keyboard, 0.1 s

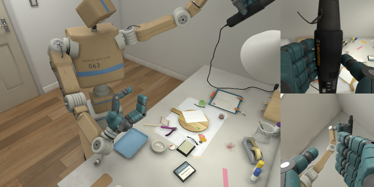R -24 500 665, 54 -65 54, 81 57 -12, 43, tips 0 -36 180, 43 33 184, 14 33 184, -14 33 184, -43 33 184. L 576 222 1071, 43 68 -59, -74 -11 -66, 57, tips 0 45 180, 43 -38 184, 14 -38 184, -14 -38 184, -43 -38 184. Camera 1605, 0 59 81, 100 0 0

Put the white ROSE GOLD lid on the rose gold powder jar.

L> d9 f7 w17 i2 q2 x15
